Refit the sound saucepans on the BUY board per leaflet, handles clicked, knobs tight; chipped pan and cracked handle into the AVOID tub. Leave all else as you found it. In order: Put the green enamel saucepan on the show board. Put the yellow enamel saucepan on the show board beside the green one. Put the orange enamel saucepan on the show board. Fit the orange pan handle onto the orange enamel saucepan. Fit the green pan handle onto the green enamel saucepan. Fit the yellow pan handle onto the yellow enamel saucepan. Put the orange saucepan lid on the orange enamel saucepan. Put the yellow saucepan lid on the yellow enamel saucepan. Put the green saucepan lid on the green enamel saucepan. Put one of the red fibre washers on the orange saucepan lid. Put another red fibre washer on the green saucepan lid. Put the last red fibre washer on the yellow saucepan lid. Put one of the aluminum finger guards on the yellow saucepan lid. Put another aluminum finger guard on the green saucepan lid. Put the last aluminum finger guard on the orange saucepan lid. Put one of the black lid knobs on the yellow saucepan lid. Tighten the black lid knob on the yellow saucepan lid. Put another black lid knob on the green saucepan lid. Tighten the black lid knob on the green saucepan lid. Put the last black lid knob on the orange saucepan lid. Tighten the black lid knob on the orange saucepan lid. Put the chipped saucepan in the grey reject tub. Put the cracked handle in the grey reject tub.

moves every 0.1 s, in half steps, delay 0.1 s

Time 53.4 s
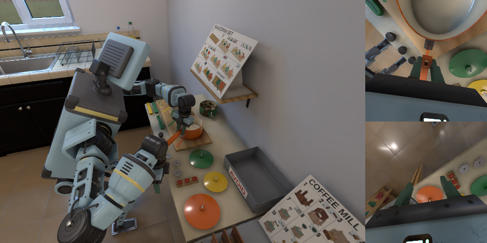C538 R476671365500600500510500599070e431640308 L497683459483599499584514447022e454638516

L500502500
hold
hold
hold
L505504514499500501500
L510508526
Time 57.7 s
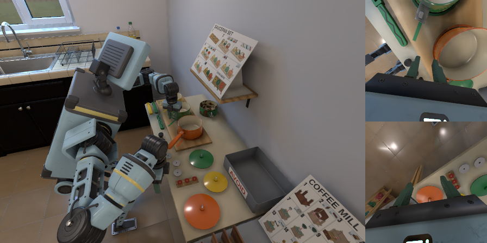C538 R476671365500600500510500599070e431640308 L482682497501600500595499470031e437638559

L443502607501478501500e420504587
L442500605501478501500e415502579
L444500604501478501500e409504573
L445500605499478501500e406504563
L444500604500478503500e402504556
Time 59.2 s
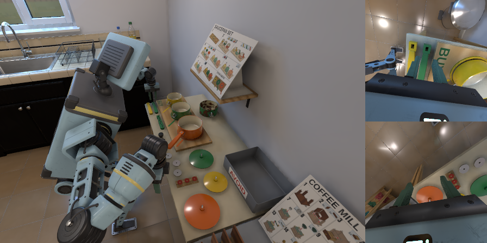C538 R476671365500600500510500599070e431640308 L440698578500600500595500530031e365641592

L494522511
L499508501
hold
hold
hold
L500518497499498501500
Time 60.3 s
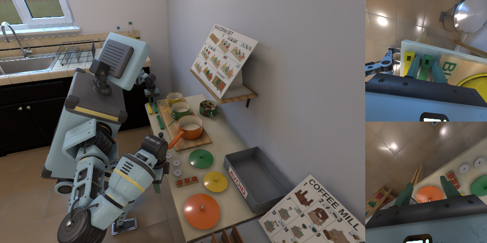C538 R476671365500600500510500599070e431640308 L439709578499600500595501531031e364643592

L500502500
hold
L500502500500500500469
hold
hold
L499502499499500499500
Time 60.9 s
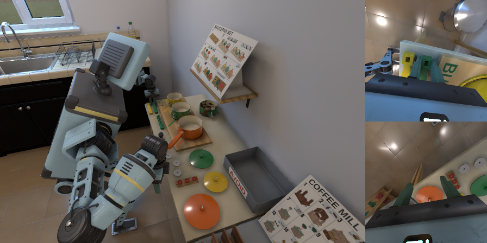C538 R476671365500600500510500599070e431640308 L439710578500600500595500531023e364643592

hold
hold
hold
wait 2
L500480497
L506456489499502501500
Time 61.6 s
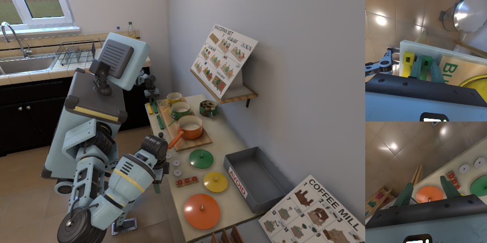C538 R476671365500600500510500599070e431640308 L439709578500600500595500531022e364643592

L529450457500516503500
L550458424500530506500e581498502
L562466408500534508500
L563468403497536508500
L562470402495536507500
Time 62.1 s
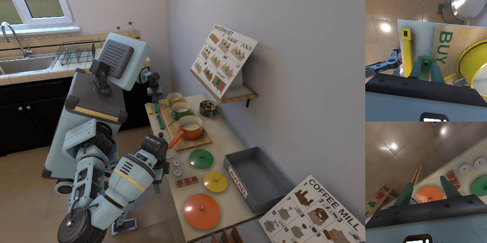C538 R476671365500600500510500599070e431640308 L450698561495600500599505510022e385643591

L562470402495536507500
L562470402495536507500
L562470402495536507500e609488453
L562470402495536507500e608484443
L562470402494536505500e603486435
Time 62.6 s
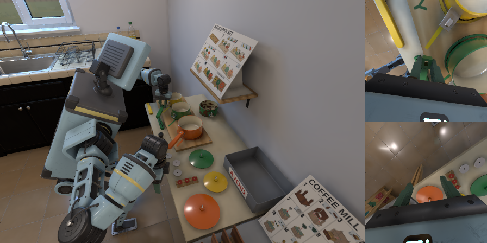C538 R476671365500600500510500599070e431640308 L469688531487599499595512471022e416641579

L560472403494534505500e593490430
L556476410494532505500e582490427
L541492435496524504500
L524506461496514501500
L509512483499506501500
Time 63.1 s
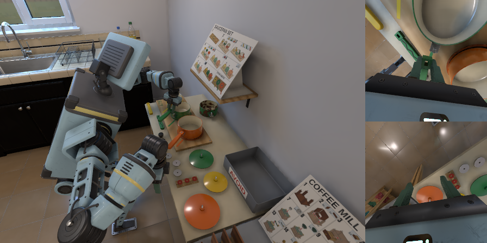C538 R476671365500600500510500599070e431640308 L481685510482598499584515448022e434640563

hold
L500504500
hold
hold
hold
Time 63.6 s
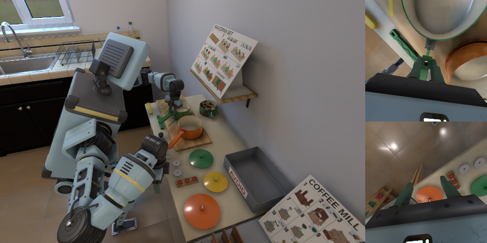C538 R476671365500600500510500599070e431640308 L482686510482598499584515447022e435640562

hold
L508504514497500500500
L514508527
L517508530
L515508525
L508510514
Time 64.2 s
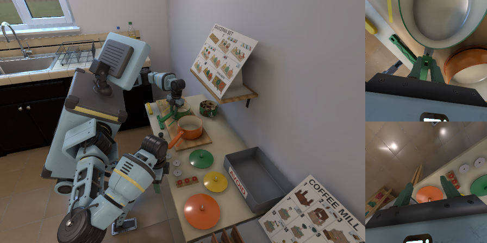C538 R476671365500600500510500599070e431640308 L485687515482598498584514447022e434641563

L501510504
L499508499499498499500
L496504498
L494502500500500500500
L493502498500500497500
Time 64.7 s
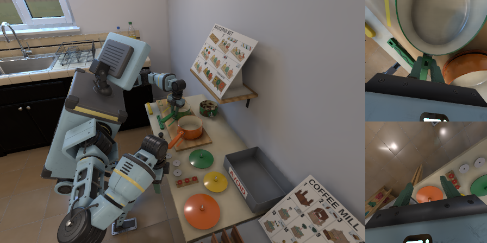C538 R476671365500600500510500599070e431640308 L485689516483599497584513448022e433642564

L496504498502500482500
L500506500503500468500
L499502501502500476500
hold
L501500501
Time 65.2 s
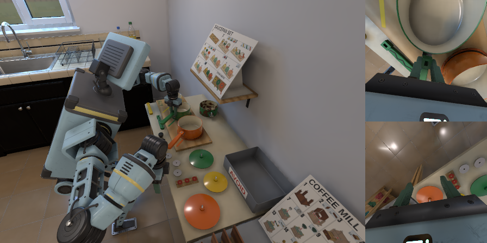C538 R476671365500600500510500599070e431640308 L484690516500600499585499448022e428643569

hold
L501502501
L503512500e500498500
L504524502
L504528502501500499500
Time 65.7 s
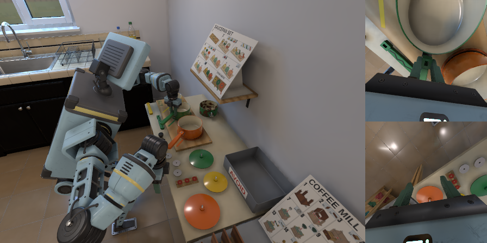C538 R476671365500600500510500599070e431640308 L484692516500600499585500448022e428643569

L504526502
L503518503
hold
hold
L504512502
L504508502500500500512
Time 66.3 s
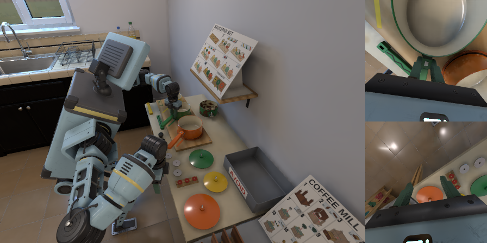C538 R476671365500600500510500599070e431640308 L485694516500600500585500448022e429644569

L504506502
hold
hold
L497496500
L497476503
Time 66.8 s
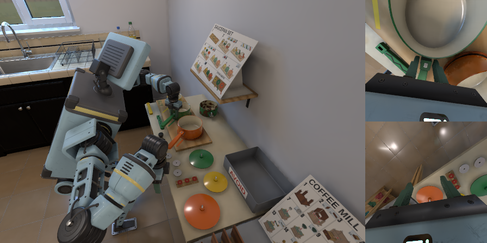C538 R476671365500600500510500599070e431640308 L485694516500600500585500448034e429644569

L490454512500496500506
L462450541500482500500
L434460570500468500500
L419472586500464500500e404484567
L416482592500464500500e394486562
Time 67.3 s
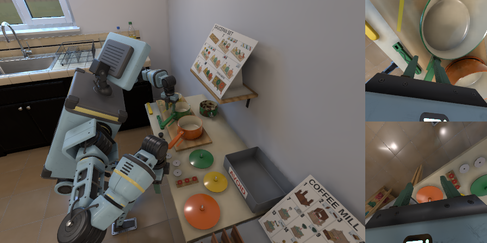C538 R476671365500600500510500599070e430640308 L475684527501600500593499463040e414640580

L414492590499464501500e389492554
L413498589500466503500
L413502591500468503500
L413508591499466501500
L416522589500464500500
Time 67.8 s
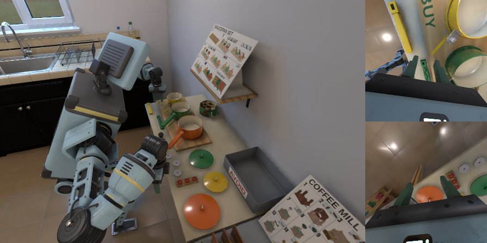C538 R476671365500600500510500599070e431640308 L451683552500600500600500495040e381639591

L420536585501464501500
L425552578501464501500
L434562567500466500500
L454558548500476500500
L475544526501486501500
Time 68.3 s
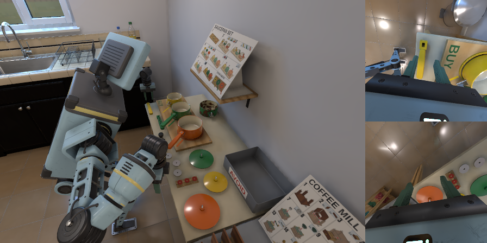C538 R476671365500600500510500599070e431640308 L431696574501600499596500528040e355639591

L491526511
hold
hold
L501500499
hold
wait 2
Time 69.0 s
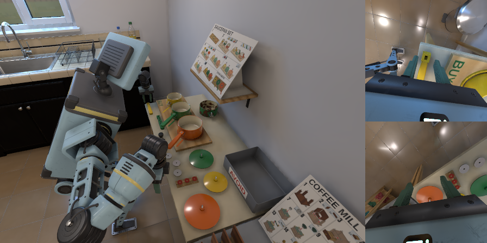C538 R476671365500600500510500599070e431640308 L429701576500600500595500531040e354639590

L500518497499500499494
L502536493
L502542496
L501536499
L499522499
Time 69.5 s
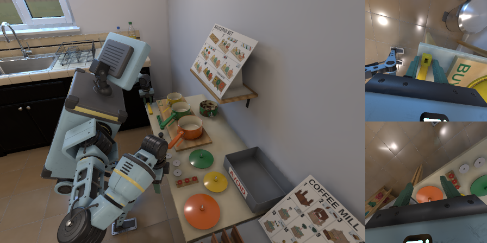C538 R476671365500600500510500599070e431640308 L430709575500600500595500531034e355641591

L499506499500500500500
hold
L499500501500500500466
hold
L500500500
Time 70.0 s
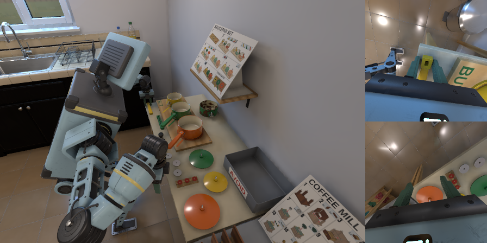C538 R476671365500600500510500599070e431640308 L429710575501600500595500531023e355641590

hold
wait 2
L501478499
L509458498499504501500
L536448483498522504500
L565450467500540508500e587504512
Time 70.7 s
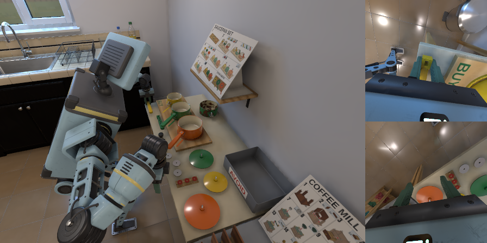C538 R476671365500600500510500599070e431640308 L433702573499600499597501524022e358641591

L582454459500550511500
L590456455497556511500
L590458453494556511500
L590458455493554510500
L588460457493552510500
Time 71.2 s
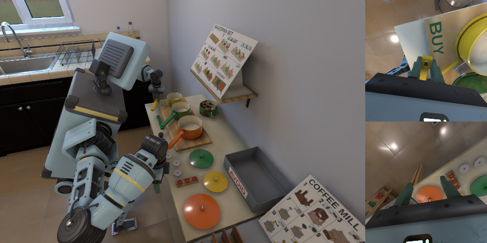C538 R476671365500600500510500599070e431640308 L454691562489599499597511478022e391641589

L579466459493548510500e600486467
L556486470494534505500
L530504483497520503500
L512510495499510501500
L503506500
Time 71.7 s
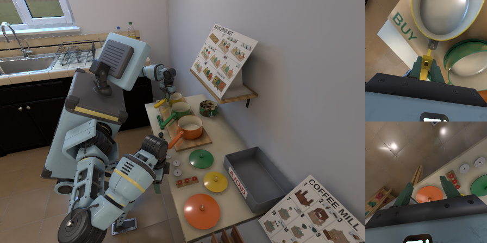C538 R476671365500600500510500599070e431640308 L469686554482598499584515447022e408640583

hold
L500502500
hold
hold
hold
